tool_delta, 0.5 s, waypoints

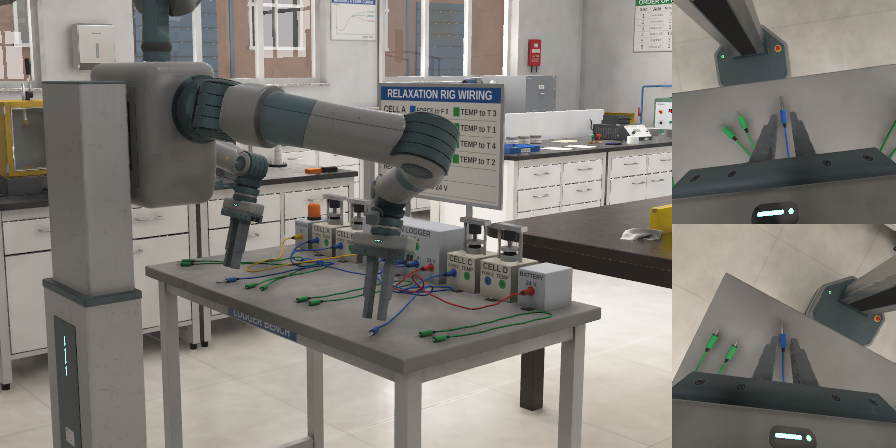R 78 499 1823, -14 97 -21, -84 0 54, 23. L -275 491 2299, -20 97 -16, -63 0 78, 23. Base. Camera 542, 0 17 99, 100 1 0

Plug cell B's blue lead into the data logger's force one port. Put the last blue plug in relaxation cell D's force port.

R492503525505500479477 L491498536500500503477 B500501500
